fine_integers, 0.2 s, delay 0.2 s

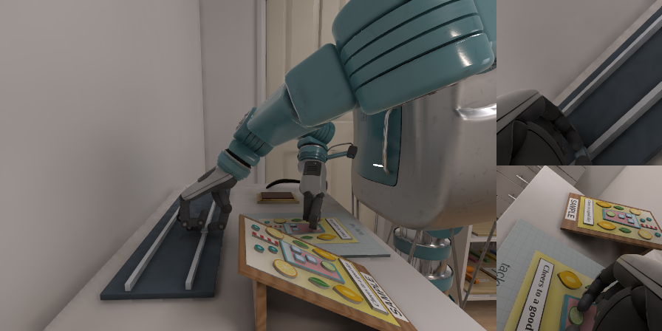R 306 98 11, -1 -3 -100, 37 93 -3, 11, tips 18 29 107, 18 64 108, 7 44 64. L 532 135 16, 0 0 -100, -100 1 0, 3, tips 17 -33 106, 18 -58 108, 7 -44 74. Base. Camera 461 623 234, -3 -98 -17, -100 3 -1
30583,9821,1131,-5936,-30788,430,1053,1822,2853,10689,1776,6384,10834,665,4428,6387,53195,13483,1561,-22106,22309,65,308,1749,-3290,10610,1842,-5821,10771,653,-4376,7381,0,0,0

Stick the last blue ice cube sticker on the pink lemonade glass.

30233,9099,707,-5907,-30682,860,947,1833,2911,10685,1792,6409,10832,665,4317,7345,52634,13380,2376,-21117,23267,-66,0,1793,-3828,10393,1960,-5222,10469,656,-4382,6854,-14,5,0
